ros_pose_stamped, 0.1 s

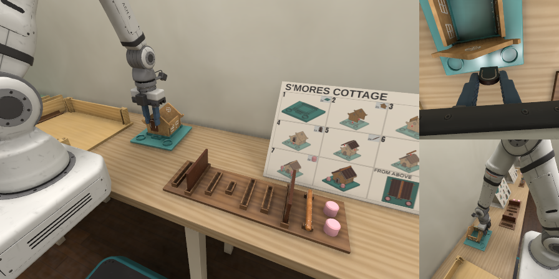R 441 -28 108, 1 0 -100, -1 -100 0, 31. Camera -109 -502 448, 78 35 -52, 40 -92 -1
pose: {position: {x: 0.4412, y: -0.0280, z: 0.1076}, orientation: {x: 1.000, y: -0.007, z: 0.003, w: 0.001}}
gripper: {position: 0.0311}

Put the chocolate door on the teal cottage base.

pose: {position: {x: 0.4574, y: -0.0137, z: 0.0989}, orientation: {x: 1.000, y: 0.026, z: 0.003, w: -0.002}}
gripper: {position: 0.0289}
